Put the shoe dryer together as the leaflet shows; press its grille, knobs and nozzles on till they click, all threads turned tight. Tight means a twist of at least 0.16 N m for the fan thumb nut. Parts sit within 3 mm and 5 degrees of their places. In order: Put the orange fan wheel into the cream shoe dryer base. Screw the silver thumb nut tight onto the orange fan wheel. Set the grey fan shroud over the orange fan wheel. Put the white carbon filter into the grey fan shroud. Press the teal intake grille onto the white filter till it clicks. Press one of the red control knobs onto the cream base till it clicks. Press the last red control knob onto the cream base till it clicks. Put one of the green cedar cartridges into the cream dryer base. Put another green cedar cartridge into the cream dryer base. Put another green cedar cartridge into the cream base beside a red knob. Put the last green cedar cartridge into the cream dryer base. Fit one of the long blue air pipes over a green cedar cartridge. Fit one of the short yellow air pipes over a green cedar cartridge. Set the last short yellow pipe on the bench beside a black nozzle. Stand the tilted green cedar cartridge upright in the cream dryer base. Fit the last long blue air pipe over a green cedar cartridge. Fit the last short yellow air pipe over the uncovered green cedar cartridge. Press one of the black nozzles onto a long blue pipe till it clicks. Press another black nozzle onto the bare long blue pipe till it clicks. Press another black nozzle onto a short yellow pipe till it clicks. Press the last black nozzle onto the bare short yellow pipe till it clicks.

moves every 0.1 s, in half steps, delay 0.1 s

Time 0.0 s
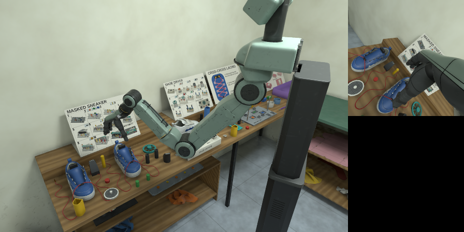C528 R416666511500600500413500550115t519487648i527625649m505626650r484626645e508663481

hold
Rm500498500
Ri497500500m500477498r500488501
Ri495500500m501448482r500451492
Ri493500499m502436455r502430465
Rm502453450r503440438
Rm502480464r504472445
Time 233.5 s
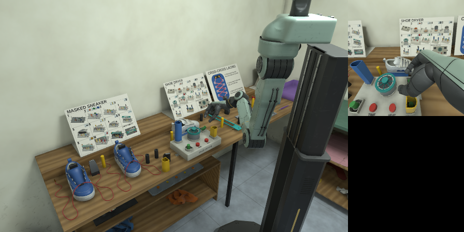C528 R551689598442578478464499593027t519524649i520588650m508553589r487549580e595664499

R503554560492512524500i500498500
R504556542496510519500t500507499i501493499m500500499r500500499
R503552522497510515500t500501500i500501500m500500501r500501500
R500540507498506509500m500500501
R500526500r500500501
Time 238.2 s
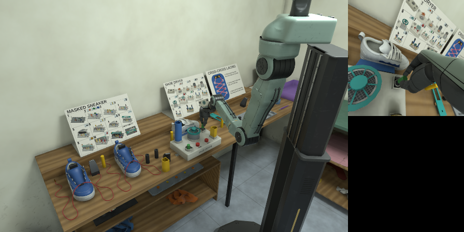C528 R545706611497600500473499596006t520538649i521572650m508554575r487551568e586663502

R497500500501500496500
R500500500
hold
hold
hold
R502512501494500501500
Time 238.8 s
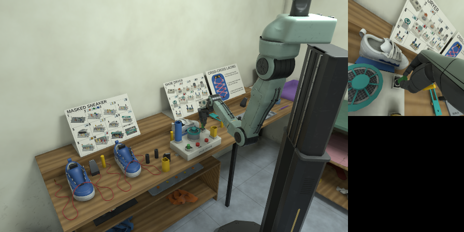C528 R545706611502600502473499596006t520538649i521572650m508554575r487551568e586663502

R502526504489500502500
R502526504
R500518503
R498514499
R500510497
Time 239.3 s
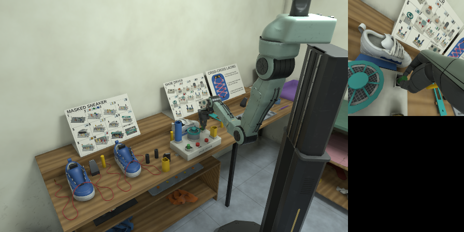C528 R545712611501600497473504596006t520538649i521572650m508554575r487551568e585663504

hold
hold
Rt501507498i501493498
R500498500t500502499i500498499
Rt500499500i500501500
hold
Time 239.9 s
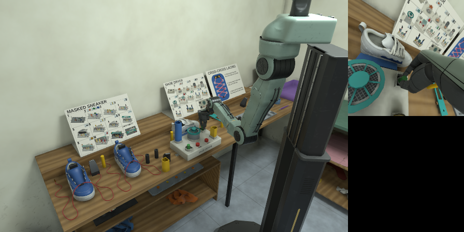C528 R545712611501600497473504596006t520538649i521572650m508554575r487551568e585663504

Rt500499500i500501500
Rt500499500
R500494500t500497500i499503500
R500488500t500494500i499507500m500499503r500499503
R500476500t500492500i499510500m500499505r500498507
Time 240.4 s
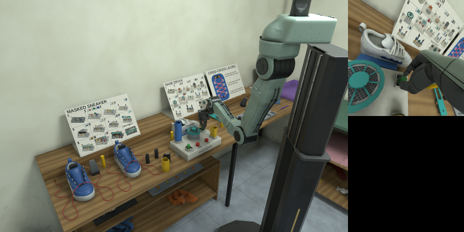C528 R545711611501600497473503596011t519535649i521576650m508554575r487551568e585663504

R500464500t500490500i499511500m500499510r500497508
R498458499498496496500t500489500i499511500m500501506r500498508
R497458498496490492500t500489500i499511500m500500503
R490458497493482485500t500489500i500511500m500500503r500500503
R484458495493474480500t500489500i500511500m500499505
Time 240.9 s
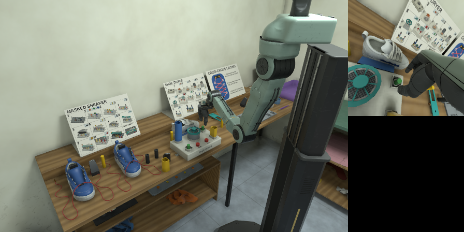C528 R545701610506600495468506595034t519519649i519593650m508553584r487548578e584662506

R480462493492472477500t500489500i500511500m500500505r500500501
R479468492492472477500t500489500i500511500
R477476491491472478500t500488500i500511500
R480484490491474478500t500488500i500511500
R480486490492474477500t500489500i500510500
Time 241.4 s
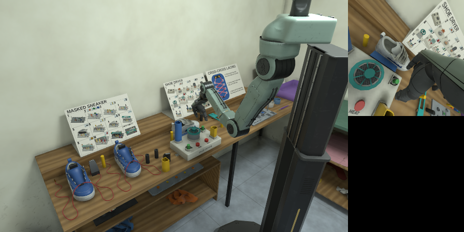C528 R540692608528596493447522582061t519502649i519611650m508552589r487548579e578658515

R480488490492472477500t500490499i500510499
R480488490491472478500t500491498i500508498
R480488490491472478500
R478488489491472478500
R481488489492474477500
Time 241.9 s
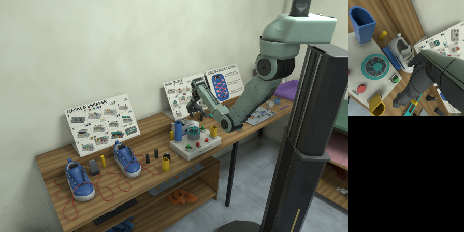C528 R536689606550587497434541563081t519487647i519623649m508552589r487548579e570654521

R481488489492474477500
R481488489491474478500
R481488489493472480500
R481490489494472478500
R481490489492474477500
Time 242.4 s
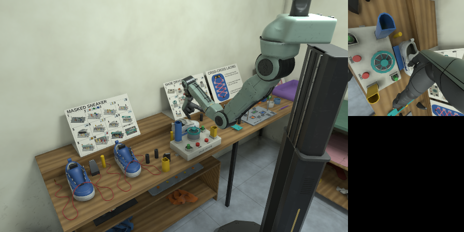C528 R531685603567574507431559541082t519487647i519623649m508552589r487548579e563650524

R481488489491474478500
R482488487491472478500
R482488487494472478500
R484490488494476481500
R489494492493482485500
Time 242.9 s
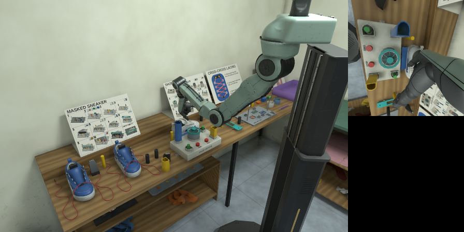C528 R527681600578559521437576519082t519487647i519623649m508552589r487548579e555646525

R492494494495488489500
R495496496498492493500
hold
hold
hold
hold
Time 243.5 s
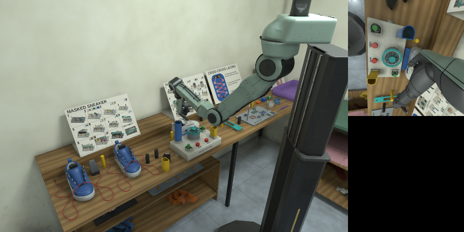C528 R525680599580554526442581511082t519487647i519623649m508552589r487548579e552645524

Ri503502499
hold
hold
Ri503502499
hold
Ri503502499
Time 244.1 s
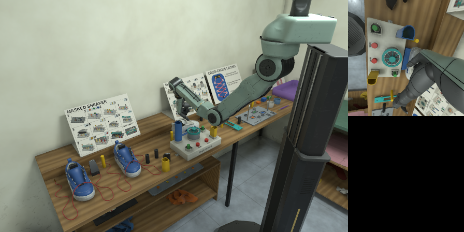C528 R525680599580554526442581511080t519487647i523619651m508552589r487548579e552645524

Ri503502500
hold
Ri503502499
Ri503502499
hold
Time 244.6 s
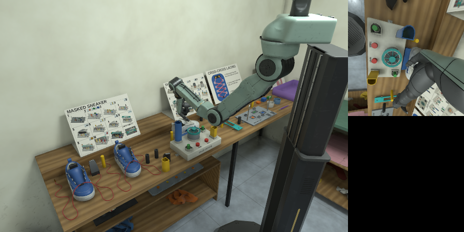C528 R525680599580554526442581511080t519487647i528619651m508552589r487548579e552645524

Ri502503499
Ri498503499m499499497r500500498
Ri499505498
Ri501505498r500500498
Ri502505498m500500497r500500498
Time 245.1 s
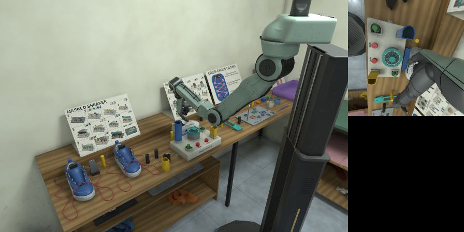C528 R525680599580554526442581511082t519487647i528625649m507552587r487548578e552645524

Ri502505498
Ri501505498m500500497r500499498
Ri501505498m500500498
Ri500505498m500500498r500499498
Ri500505498m500499498
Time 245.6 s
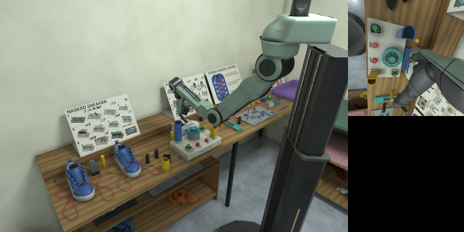C528 R525680599580554526442581511086t519487647i531633645m507552583r487547575e552645524

Ri500505498r500499498
Ri500505498m500499498
Ri501504498
Ri500503498m500499498r500499498
Ri499504497
Ri500504498
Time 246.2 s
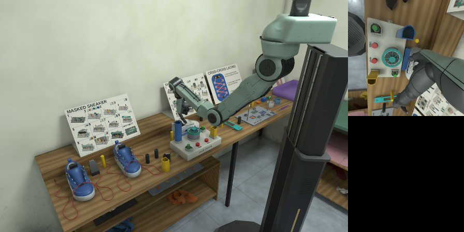C528 R525680599580554526442581511089t519487647i531640642m507550580r487546573e552645524

Ri501504498m500499499
Ri501504497m500499499
Ri501503498m500499499
Ri500504497m500499498
Ri500504497
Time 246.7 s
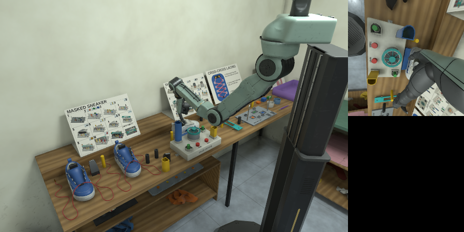C528 R525680599580554526442581511092t519487647i532647638m507549578r487545571e552645524

Ri500504497
Ri501504497
Ri501504497
Ri501504497
Ri500504497
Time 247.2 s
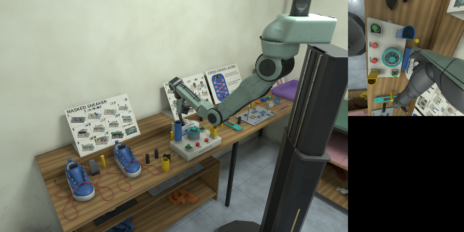C528 R525680599580554526442581511095t519487647i532653633m507548577r487545571e552645524

Ri500504497
Ri500504497
Ri500504497
Ri500504497
Ri501504497
Ri501504497
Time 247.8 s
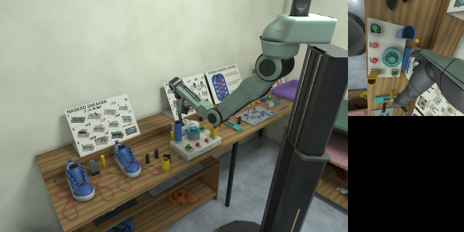C528 R525680599580554526442581511099t519487647i533661628m507548577r487545571e552645524

hold
Ri500501498
Ri500501498
hold
Ri500502498
Ri500502498
hold
Ri500502498
R498502499500502500500
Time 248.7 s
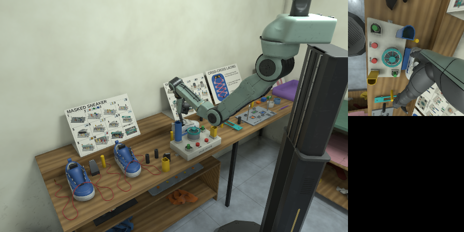C528 R525680599580554526442581511099t519487647i533662627m507548577r487545571e552645524

R490512493499510502500
R479524487496518505500i500502498
R476542485494520505500
R477556488494520505500
R481566489495518506500
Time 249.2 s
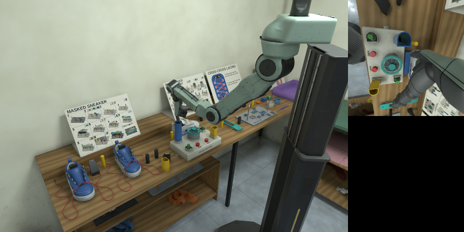C528 R521688596581557514442580516099t519487647i533661628m507548577r487545571e550643526

R487570491498512506500
R494566495499506504500
R498560499
R500546500
R500534500
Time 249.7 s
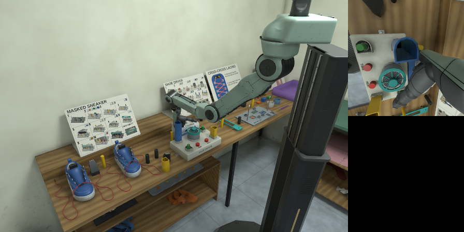C528 R519706594581559505442579520099t519487647i533661628m507548577r487545571e549641527

R502520501502500501500
R503508502503500500500
R508502503504502498500
R512498504504504498500
R517498507505504496500
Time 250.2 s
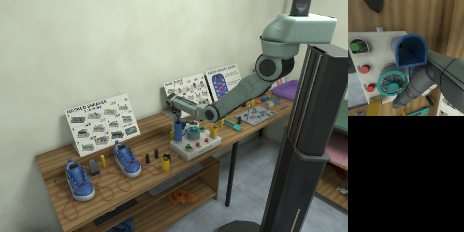C528 R520709595581558506442579522099t519487647i533661628m507548577r487545571e549642527

R520498510506506495500
R522496511509508494500
R523496512509508494500
R527500515508506496500
R533502516508506499500
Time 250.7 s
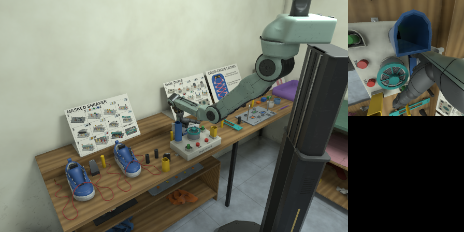C528 R525708597584554504447579531099t519487647i533662627m507548577r487545571e551643527

R542504521509504504500
R551508525511500513500
R556510529511498515500
R557510530509498514500
R555508533506500512500
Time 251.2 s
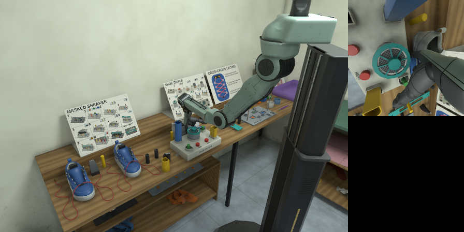C528 R539711605579561508441571539099t519487647i533662627m507548577r487545571e561649524

R553506536502500507500
R552502538500500503500
R552500538499500502500
R550500537500500503500
R548500536500502503500
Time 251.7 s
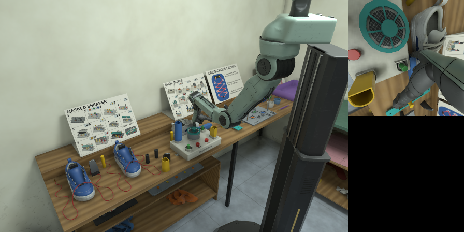C528 R553712615575565508437567540099t519487647i533662627m507548577r487545571e569651526

R544502532499502502500
R540500530499500502500
R534500525500500503500
R529500521
R521500515
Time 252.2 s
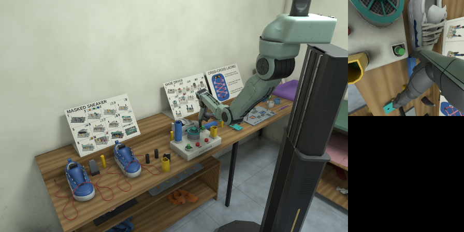C528 R564712623574567507436566540099t519487647i533662627m507548577r487545571e573649531

R516500512499500502500
R508500506
hold
R495496496
R489490492
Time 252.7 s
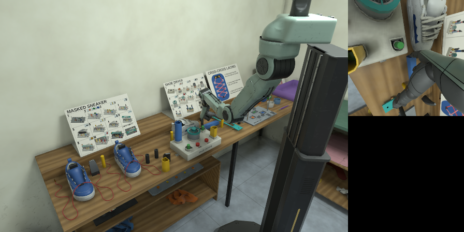C528 R567712625573568507436565540099t519487647i533662627m507548577r487545571e575648533

R490474490
R493458492
R498444499
R503440502
R506450505
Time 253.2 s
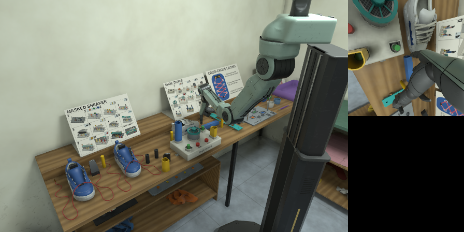C528 R566702624573568507435565540099t519487647i533662627m507548577r487545571e574649532

R506466505
R503482502
hold
hold
hold
Ri489465521m501503511r500503508
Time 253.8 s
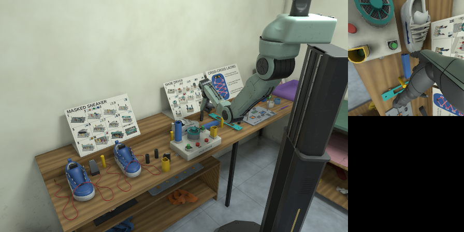C528 R567695625573568507436565540099t519487647i533662627m507548577r487545571e574648533

hold
Ri490472515
Ri496489504m500502504
R500500500r500500501
hold
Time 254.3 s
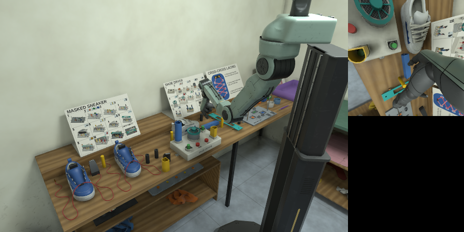C528 R566695625573568507436565540083t519487647i520626648m508552588r487548579e574648533

hold
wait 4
R496500509506506502500t500508502i499492502
R493502520512512507500t500512502i499489502
R490506527516516512500t500514501i500487501
R488514533521518515500t500512500i500489500
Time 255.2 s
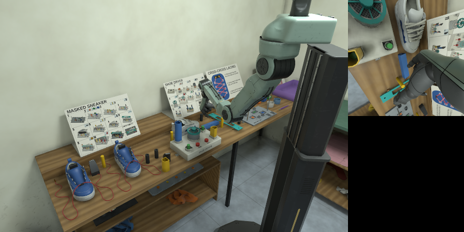C528 R565696628571570507436560548069t519496649i519616650m508552589r487548580e574648534

R486524537524520515500t500510500i500490500
R485534534524520515500t500509500i500490500
R485544534524520515500t500510500i500490500
R488554533524520515500t500502500i500499500
R489552529521516513500t500507500i500496500m500500498r500500497
